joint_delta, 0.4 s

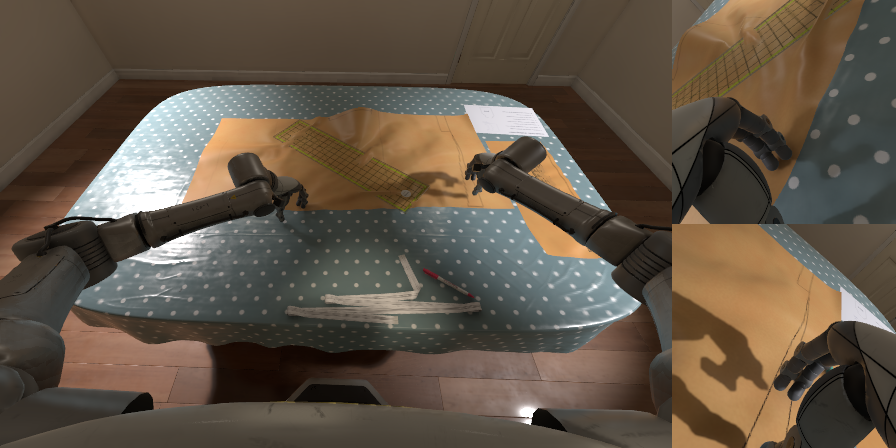R joints 42 51 -52 75 39 -47 44, 766 -418 38, 2 -3 -100, 100 -6 2, 48, tips 13 19 134, 25 83 135, 6 83 135, -10 43 71. L joints 42 44 -61 100 42 -55 30, 650 155 19, -7 5 -100, -82 56 9, 64, tips 12 -11 134, 26 -92 135, 7 -90 135, -11 -44 72. Torso joints 723. Camera 129 1 663, 59 2 -80, 3 -100 0

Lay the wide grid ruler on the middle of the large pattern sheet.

R489478499465479529503501t500500500m500500500r500500500 L502497495494507495496501t500500500i501503501m500497501r500500500
